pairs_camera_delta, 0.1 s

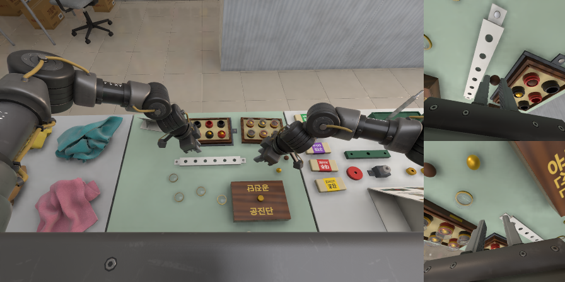R 184 55 745, -31 32 89, -52 73 -44, 33. L -56 24 764, 34 44 83, -19 -83 52, 19. Base. Head 0 58. Camera 722, 0 -53 -85

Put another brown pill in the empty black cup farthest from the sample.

R: position x=+50 y=+22 z=-11 rotation rx=-1.0 ry=-0.1 rz=-1.1 | L: position x=-4 y=-49 z=+31 rotation rx=+0.0 ry=+0.3 rz=+0.4 grip=-2 | base forward=+0 left=+0 turn_left=+0.0
